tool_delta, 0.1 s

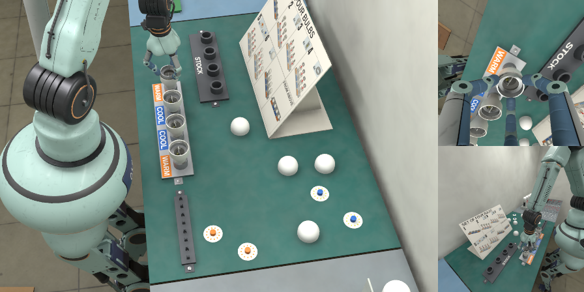R -175 1166 1213, 5 100 0, 99 -5 16, 45, tips 0 -31 146, 26 15 146, -26 15 146. Base. Camera 1265, -2 78 62, 100 2 0

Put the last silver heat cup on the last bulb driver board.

R500500500500500500506t500496500i504501500m496502500
